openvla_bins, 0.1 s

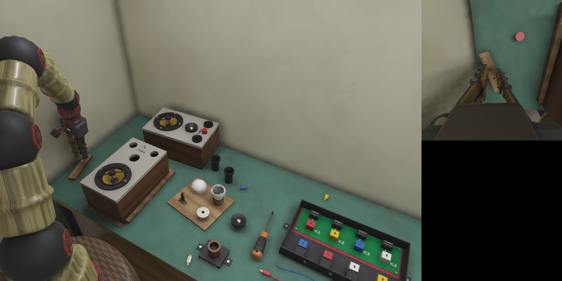R -531 53 1304, -8 73 68, 86 39 -32, 20. Base. Camera 954, 0 -76 -65

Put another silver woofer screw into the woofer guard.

128 128 129 128 128 128 39 128 128 128
